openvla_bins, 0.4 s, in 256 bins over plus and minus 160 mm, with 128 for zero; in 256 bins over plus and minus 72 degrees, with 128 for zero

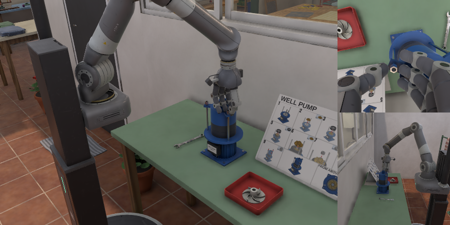R 240 -17 1377, 8 89 45, -43 -37 82, 18, tips 0 -22 176, 30 19 178, 0 20 178, -30 19 178. Camera 891, -8 -89 -45

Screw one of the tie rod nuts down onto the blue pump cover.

128 128 128 128 124 126 30 128 128 128 128 128 128 128 128 128 128 129 128
